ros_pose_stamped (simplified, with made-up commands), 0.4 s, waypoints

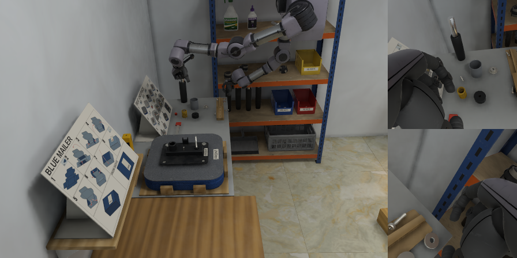R 398 -400 40, 16 0 -99, 37 -93 6, 20, tips 15 22 109, 23 71 110, 5 43 74, -11 40 66, -27 37 59. L 626 22 339, -32 -5 -95, -44 89 10, 20, tips 16 -22 108, 23 -71 110, 5 -43 74, -11 -40 66, -27 -38 60. Base. Camera 398 1852 1143, 10 -85 -52, -99 -7 -7
right_pose: {position: {x: 0.3983, y: -0.3997, z: 0.0397}, orientation: {x: 0.978, y: 0.193, z: 0.080, w: 0.015}}
right_gripper: {position: 0.0198}
right_thumb: {thumb_x: 0.0153, thumb_y: 0.0222, thumb_z: 0.1086}
right_index: {index_x: 0.0231, index_y: 0.0710, index_z: 0.1096}
right_middle: {middle_x: 0.0050, middle_y: 0.0431, middle_z: 0.0738}
right_ring: {ring_x: -0.0113, ring_y: 0.0399, ring_z: 0.0655}
right_little: {little_x: -0.0270, little_y: 0.0373, little_z: 0.0592}
left_pose: {position: {x: 0.6263, y: 0.0222, z: 0.3393}, orientation: {x: 0.231, y: -0.959, z: -0.013, w: 0.165}}
left_gripper: {position: 0.0196}
left_thumb: {thumb_x: 0.0156, thumb_y: -0.0223, thumb_z: 0.1083}
left_index: {index_x: 0.0230, index_y: -0.0706, index_z: 0.1098}
left_middle: {middle_x: 0.0050, middle_y: -0.0433, middle_z: 0.0743}
left_ring: {ring_x: -0.0113, ring_y: -0.0399, ring_z: 0.0664}
left_little: {little_x: -0.0270, little_y: -0.0377, little_z: 0.0598}
base: {forward: 0.0000, left: 0.0000, turn_left: 0.000}

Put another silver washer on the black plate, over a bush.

right_pose: {position: {x: 0.4124, y: -0.3976, z: -0.0015}, orientation: {x: 0.978, y: 0.192, z: 0.081, w: 0.011}}
right_gripper: {position: 0.0183}
right_thumb: {thumb_x: 0.0157, thumb_y: 0.0229, thumb_z: 0.1082}
right_index: {index_x: 0.0229, index_y: 0.0700, index_z: 0.1091}
right_middle: {middle_x: 0.0050, middle_y: 0.0431, middle_z: 0.0745}
right_ring: {ring_x: -0.0115, ring_y: 0.0398, ring_z: 0.0656}
right_little: {little_x: -0.0270, little_y: 0.0373, little_z: 0.0600}
left_pose: {position: {x: 0.6266, y: 0.0222, z: 0.3395}, orientation: {x: 0.231, y: -0.959, z: -0.013, w: 0.165}}
left_gripper: {position: 0.0198}
left_thumb: {thumb_x: 0.0157, thumb_y: -0.0224, thumb_z: 0.1083}
left_index: {index_x: 0.0231, index_y: -0.0698, index_z: 0.1093}
left_middle: {middle_x: 0.0050, middle_y: -0.0433, middle_z: 0.0746}
left_ring: {ring_x: -0.0112, ring_y: -0.0398, ring_z: 0.0658}
left_little: {little_x: -0.0271, little_y: -0.0370, little_z: 0.0592}
base: {forward: 0.0000, left: 0.0001, turn_left: 0.000}
